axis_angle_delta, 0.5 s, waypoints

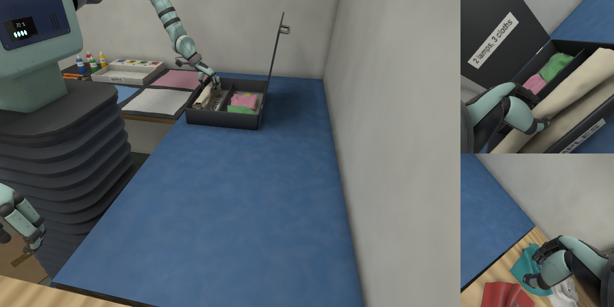R 349 -388 244, 0 0 -100, 100 9 0, 29, tips 12 19 105, 18 60 105, 3 60 105. L 290 519 79, 2 -4 -100, -100 -9 -2, 22, tips 12 -23 104, 18 -57 106, 4 -58 105. Base. Camera 662 -528 527, -21 79 -58, 97 25 0

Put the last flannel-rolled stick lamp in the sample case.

right position: 0.0 0.0 -0.1; rotation: 0.71 0.70 -0.11 0.1; gripper: 2.9; thumb: 0.0 0.0 0.0; index: 0.0 0.0 0.0; middle: 0.0 0.0 0.0
left position: 1.6 0.0 -1.3; rotation: 0.08 -0.99 0.11 4.4; gripper: 0.7; thumb: 0.2 -1.6 -0.5; index: -0.1 1.1 -0.3; middle: 0.0 0.5 -0.2
base: 0.0 0.0 0.0
